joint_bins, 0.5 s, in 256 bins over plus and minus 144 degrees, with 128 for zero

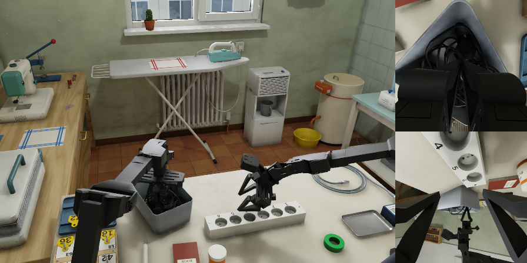R joints 50 17 99 14 22 -25, 396 -34 116, 35 58 -74, -89 46 -7, 66. L joints 32 36 63 0 83 4, 498 196 89, -1 1 -100, 47 88 1, 1. Camera -299 346 789, 83 -28 -48, -32 -95 1

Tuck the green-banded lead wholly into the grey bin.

128 128 128 128 128 128 255 128 129 129 128 126 76 0
